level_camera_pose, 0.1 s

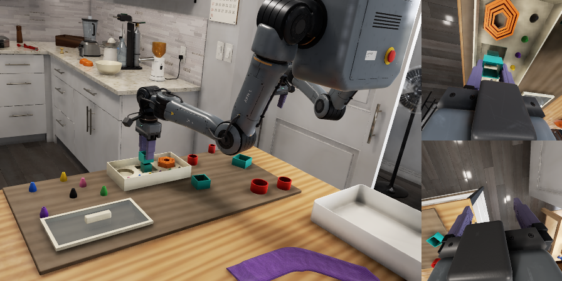R 349 424 1754, -9 98 19, 79 -5 61, 94. L -173 520 1235, 0 100 0, 60 0 -80, 39. Base. Camera 608, 4 34 94, 99 -11 0
R587606688491598519579495561094 L457630559500600500560500420039 B500500500

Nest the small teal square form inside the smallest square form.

L457631559500600500560500420034
